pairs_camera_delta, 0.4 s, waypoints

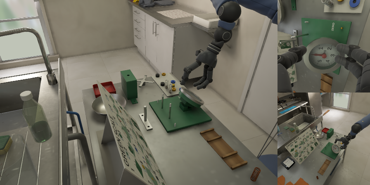R 263 -41 994, -44 83 34, 83 23 51, 69, tips 0 -54 177, 15 38 167, -15 38 167. Base. Camera 650, -3 -83 -55

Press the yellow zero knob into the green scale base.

position x=-26 y=-13 z=+40 rotation rx=+2.2 ry=+0.8 rz=-6.2 grip=-30 thumb thumb_x=+0 thumb_y=+19 thumb_z=-17 index index_x=+0 index_y=-12 index_z=-8 middle middle_x=+0 middle_y=-13 middle_z=-8 | base forward=+0 left=+0 turn_left=+0.0
